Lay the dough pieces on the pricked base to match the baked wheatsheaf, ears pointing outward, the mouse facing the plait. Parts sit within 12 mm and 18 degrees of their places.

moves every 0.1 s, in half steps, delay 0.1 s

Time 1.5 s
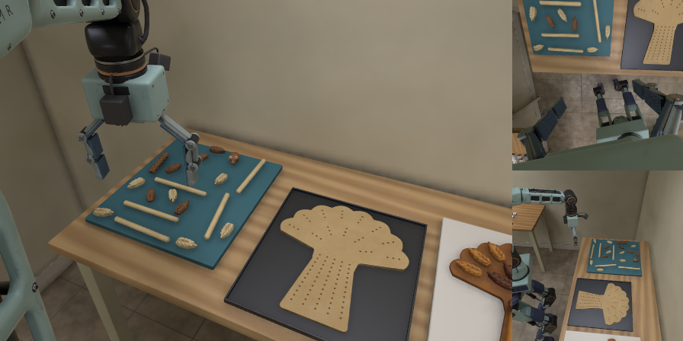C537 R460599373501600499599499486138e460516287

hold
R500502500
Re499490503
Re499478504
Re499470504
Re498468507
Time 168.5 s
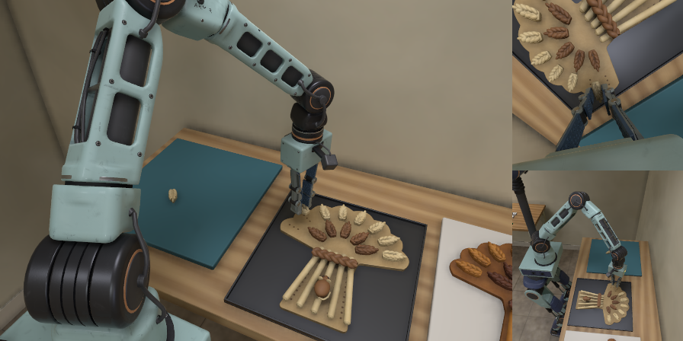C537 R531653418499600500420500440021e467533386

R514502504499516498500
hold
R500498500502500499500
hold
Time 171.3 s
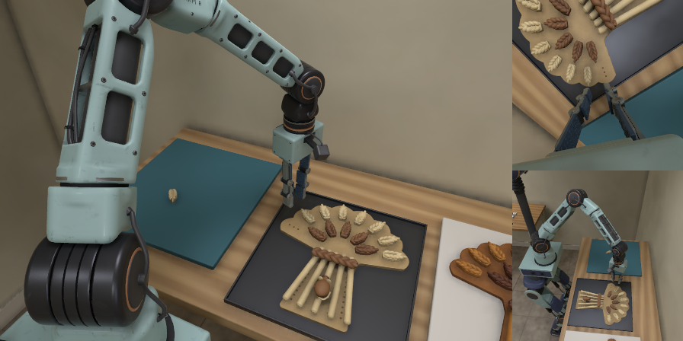C537 R521648422500600500438500422030e462527381

R426498518500428500500
R425500516500428500500
R427498515500428500500
R425500516500426500500
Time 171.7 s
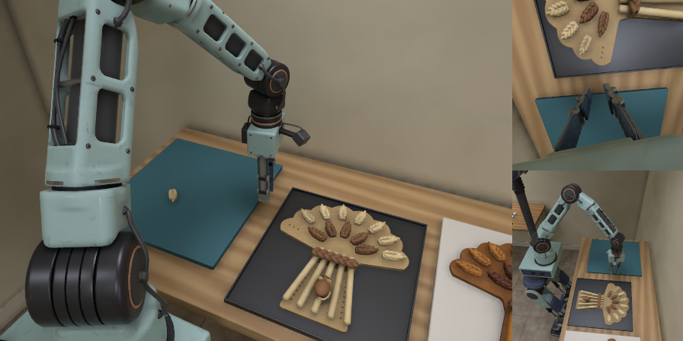C537 R504648426500600500488500401030e457522376

R426500518500426500500e480490486
R425500516498426501500
R427500515500426500500
R427502515501426502500
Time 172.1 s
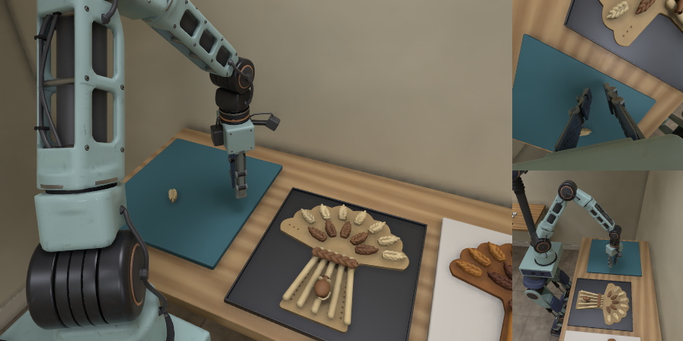C537 R488648429501600500544500410030e454520372

R427504515501426502500
R426506518500426500500
R425510516500428500500
R425512516500428500500
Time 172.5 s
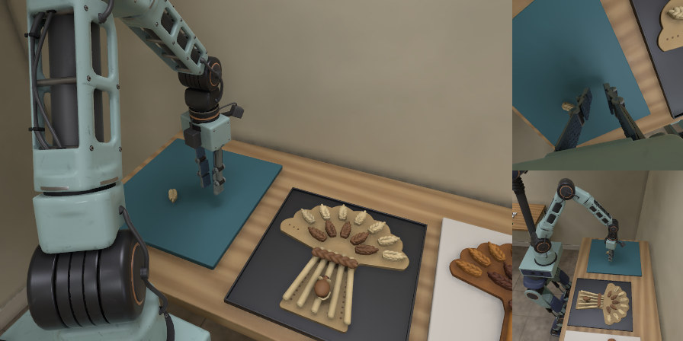C537 R472649433500600500585500448030e451520372

R427512515500428500500
R427510515500430500500
R431508516501436502500
R439506513501446502500
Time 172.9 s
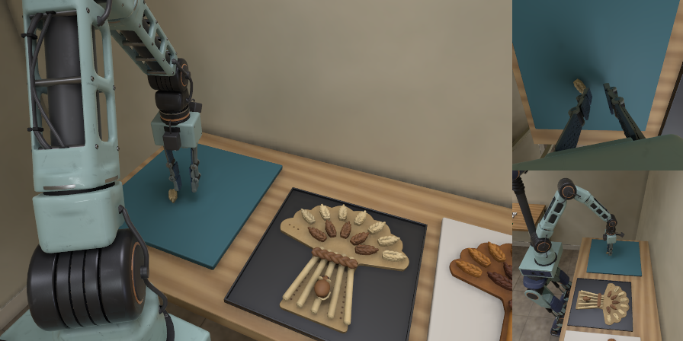C537 R456652437500600500600500499030e449521373

R455502510500460500500
R472500506500476500500
R488500502501490502500
hold
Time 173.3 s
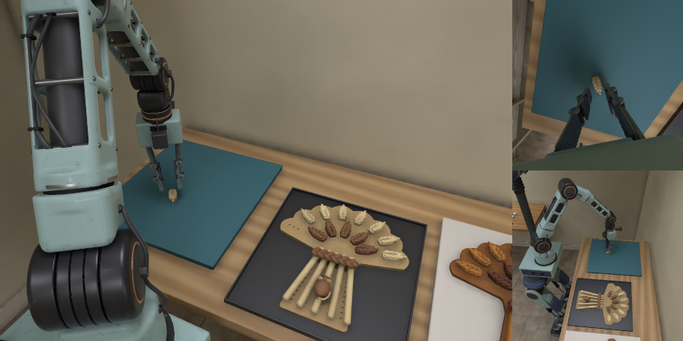C537 R449652438501600500598499519030e448522374

R500500500500500500500
hold
hold
hold
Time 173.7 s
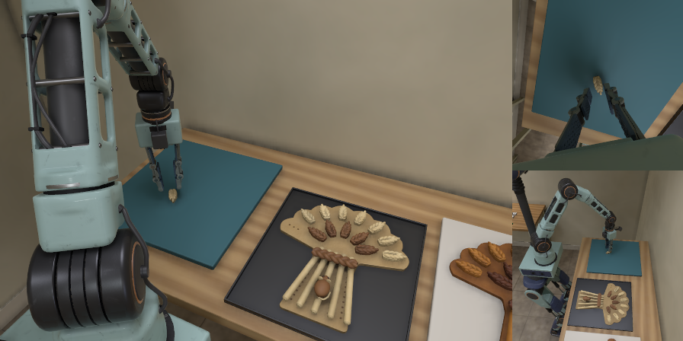C537 R449652438500600500598500520030e448522374

R503514503
R504528505500498500500
R504534505
R503532501
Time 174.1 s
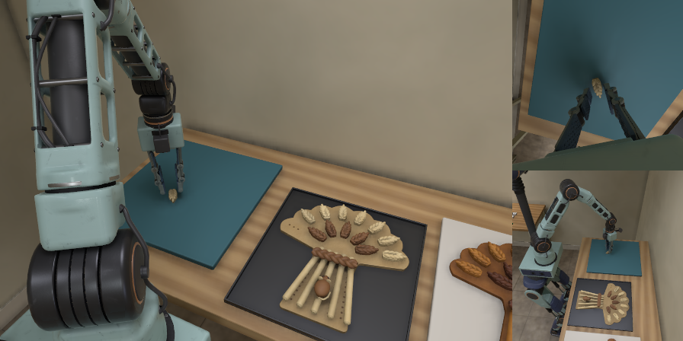C537 R450657439500600500598500521030e448524378

R500522500
R500512500
R500504500
hold
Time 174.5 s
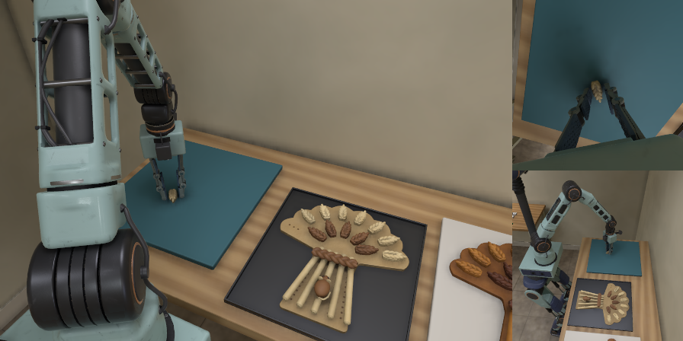C537 R450660439500600500598500521030e448526379

hold
R500500500500500500491
hold
hold
hold
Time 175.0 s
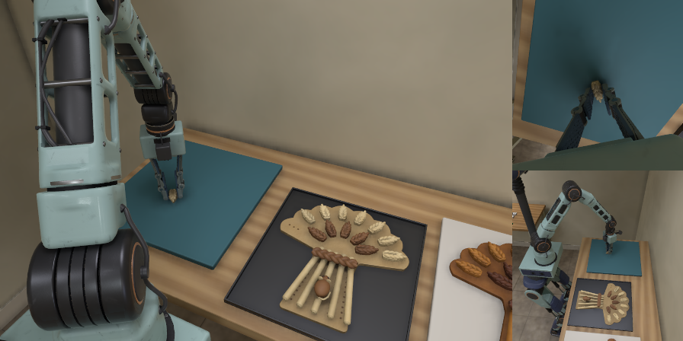C537 R450660439500600500598500521022e448526379

R500492500
R500476500
R504464499
R506460498500502500500
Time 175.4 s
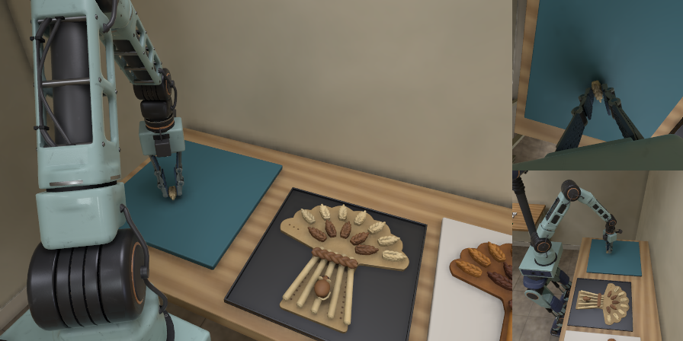C537 R450657439500600500598500521021e448524378

R517464494500510500500
R532472489500524500500
R547480483500540500500e504486482
R563484480500554500500e505488483
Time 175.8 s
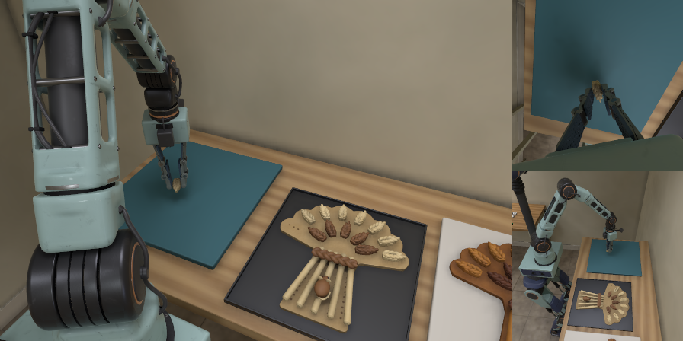C537 R457649437500600500600500502021e450520372

R570490475498562501500e510492486
R573496474498568501500e512494492
R574500476500570500500e511496494
R572500476500570500500
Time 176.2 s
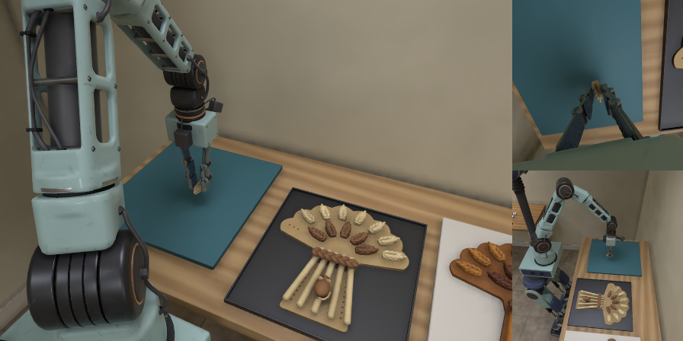C537 R472648431500600500589500454021e452518369

R572500475500570500500
R573502474500570500500
R573502474500570500500
R573502474498572501500
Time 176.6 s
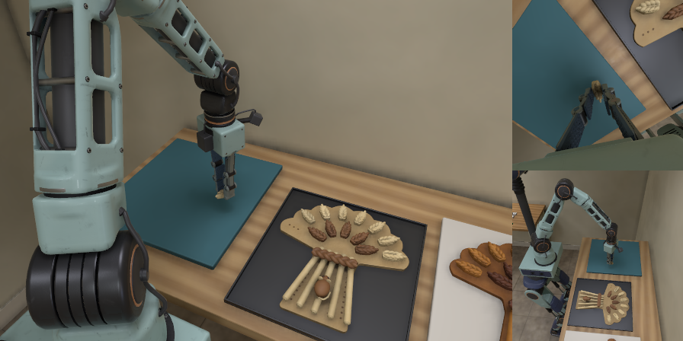C537 R488648425500600500552501414021e455518369

R572504475498570501500
R572510476499570498500
R573514474499570498500
R572516475500570500500
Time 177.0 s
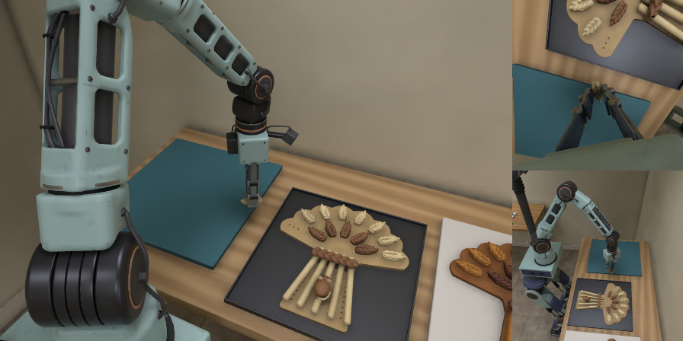C537 R502649420500600500506500400021e458520372

R573516474500570500500
R573516474499566498500
R566512477499558498500
R551508482500544500500
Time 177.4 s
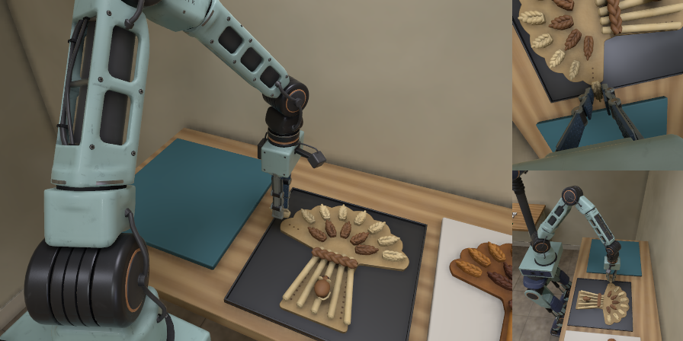C537 R520653414500600500451500413021e464525378

R534504488500530500500
R519502493500516500500
R508498497
hold
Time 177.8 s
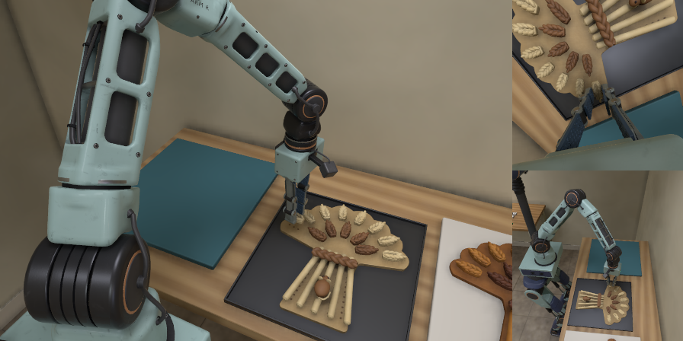C537 R525654412499600500439499421021e466526380

R500500500
hold
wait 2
R501512502e496508512
R501526502e500514517
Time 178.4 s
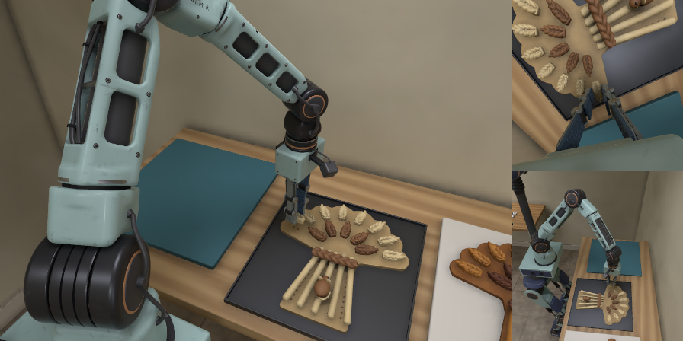C537 R525654412500600500439500421021e466526379

R501532502
R500528500
R500520500
R500512500500500500503
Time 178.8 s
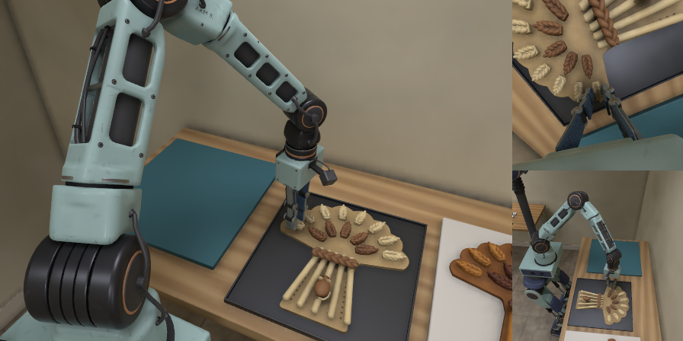C537 R525660412499600500439499421021e468530383

R500504500
hold
hold
R500484500
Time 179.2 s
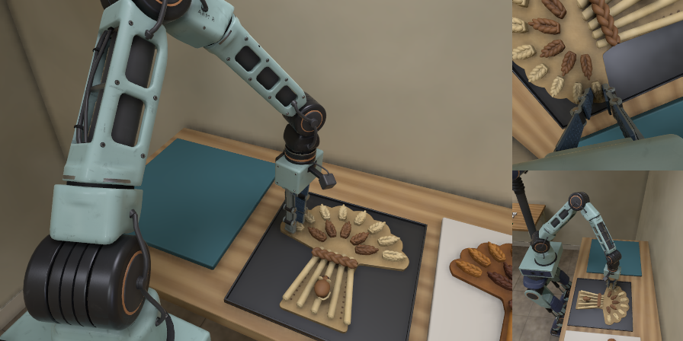C537 R525661412499600500439500421024e468530384

R500468500500500500536
R501452497
R502446493500496500500
R504454482499484498500
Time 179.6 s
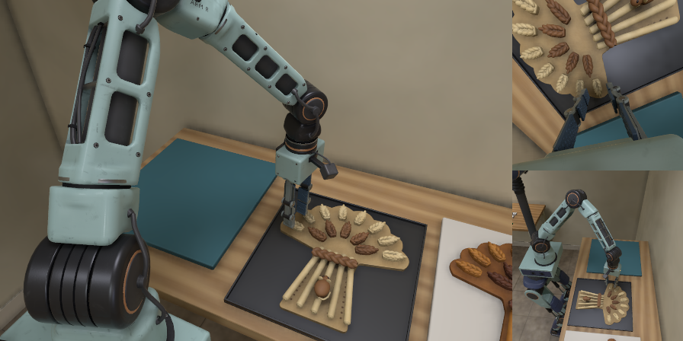C537 R525652411500600500440500420055e466526379

R506464468499470498500
R509462454500456500500
R512456443500444500500
R513450440500436500500
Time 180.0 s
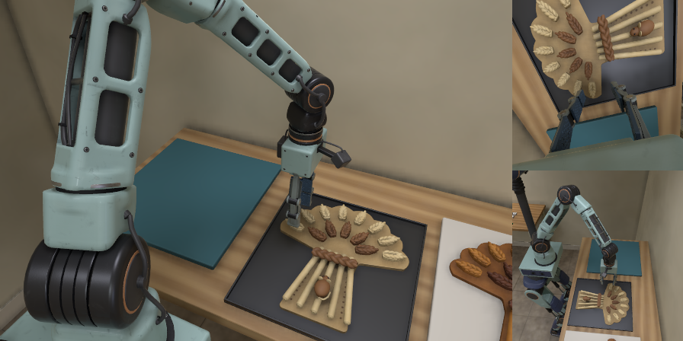C537 R527643402500600501468501405060e466518368

R513450440498432501500
R511452441498432501500
R511454441497434499500
R511452441497432499500
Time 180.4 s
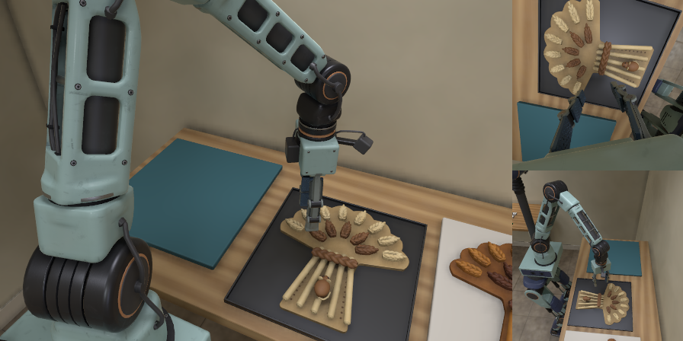C537 R529632389500600500519500402060e467511352

R512450443498432501500
R513452442500434500500
R513452440500432500500
R511452441497434499500
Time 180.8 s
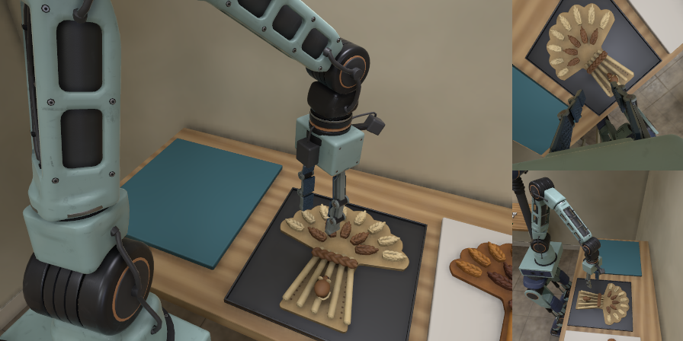C537 R532621376500600501566501425060e466507337

R512454445497440499500
R509462454498452501500
R508470463498462501500
R505482479497478499500
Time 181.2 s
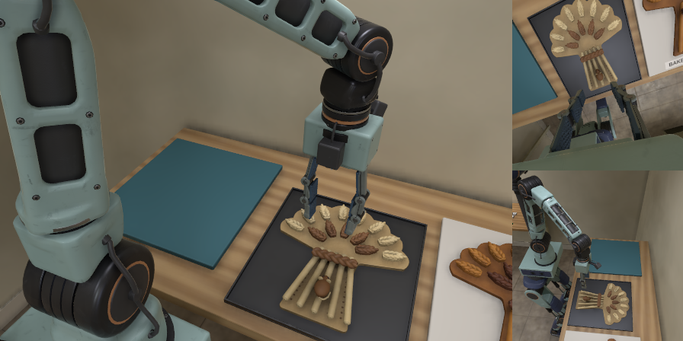C537 R534612365500600500589500455060e463505328

R501492491500490500500
hold
hold
hold
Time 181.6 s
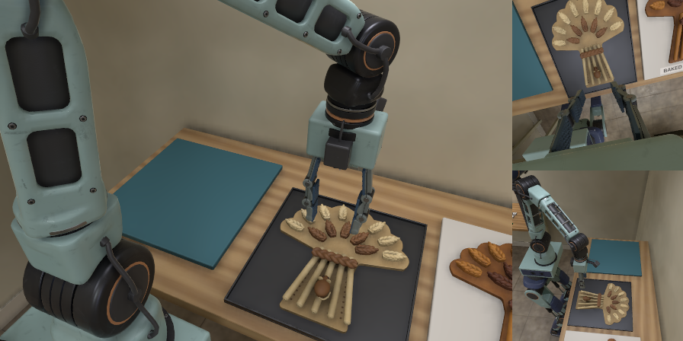C537 R534611364500600501591500459060e463505327

hold
hold
hold
hold
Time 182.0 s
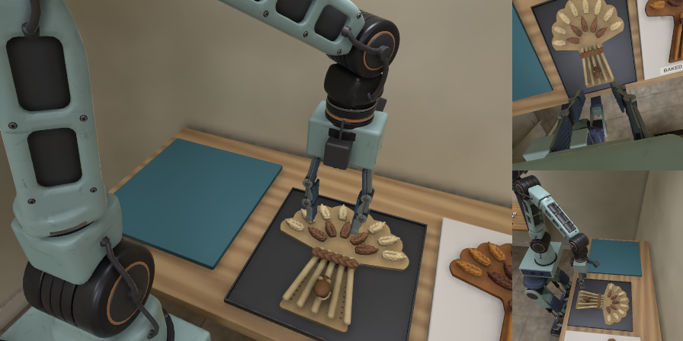C537 R534611364500600500591500459060e463505327

hold
hold
hold
hold
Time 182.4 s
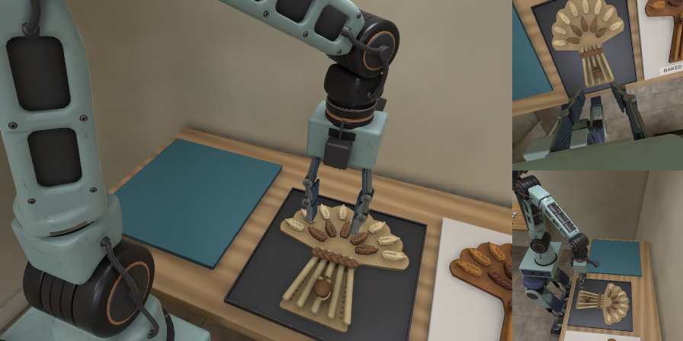C537 R534611364500600500591500459060e463505327

done
